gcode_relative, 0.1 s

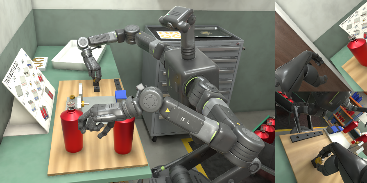R 458 -395 50, 0 0 -100, -49 87 0, 18, tips 15 30 124, 24 63 126, 6 62 125, -10 40 62, -21 39 56. L 513 396 238, 42 -8 -91, -89 15 -42, 40, tips 15 -19 124, 24 -75 126, 7 -74 125, -10 -40 66, -21 -39 59. Base. Camera 536 1123 762, -19 -87 -46, -98 19 5

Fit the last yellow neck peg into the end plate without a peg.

T1 G91 G1 X0.0 Y0.0 Z0.0 A0.0 B0.0 C0.0 S2.6
T1 M100 (thumb) 0.0 1.0 0.0
T1 M100 (ring) 0.1 -0.1 -1.8
T1 M100 (little) -0.7 -1.0 -0.8
